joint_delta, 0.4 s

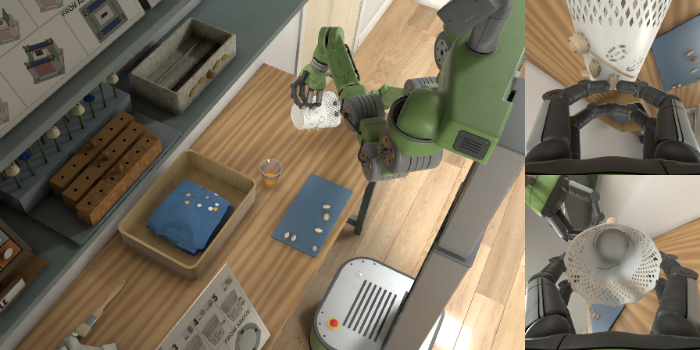R joints 50 -10 54 7 137 -135 58, 437 -246 161, 57 81 14, 63 -32 -71, 112, tips 19 -64 147, 18 64 147, -18 64 147, -18 -62 147. L joints -48 30 48 19 26 -128 58, 503 -154 232, 18 28 -94, -84 55 0, 7, tips 19 12 131, 18 -12 131, -18 -6 131, -18 5 131. Torso joints 824. Base. Camera -22 1138 1606, 28 -55 -78, -87 -49 3

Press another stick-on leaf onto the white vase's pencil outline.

R500501499499503498500485t500528503i502460501m502458501r502537501 L501497499502500507497493t500492495i499513493m500513492r500487492 B500500500
